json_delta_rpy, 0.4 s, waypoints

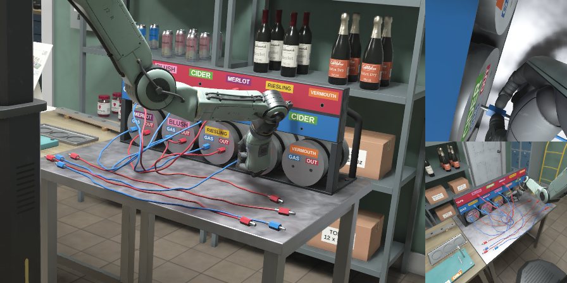R 667 -145 59, 41 85 -34, 1 -37 -93, 0, tips 22 48 129, 24 76 130, 8 54 76, -13 51 67. Base. Camera -861 -985 558, 82 51 -25, 54 -84 7

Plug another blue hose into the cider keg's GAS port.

{"arm": {"position": {"x": 6.5, "y": -3.4, "z": 2.4}, "rotation": {"roll": 0.0, "pitch": 0.1, "yaw": -1.7}, "thumb": {"thumb_x": 3.3, "thumb_y": 13.3, "thumb_z": -7.5}, "index": {"index_x": 2.2, "index_y": -13.6, "index_z": -7.3}, "middle": {"middle_x": 0.0, "middle_y": 0.0, "middle_z": -0.1}, "ring": {"ring_x": 0.0, "ring_y": 0.0, "ring_z": -0.1}}, "base": {"forward": 0.2, "left": 0.0, "turn_left": 0.0}}
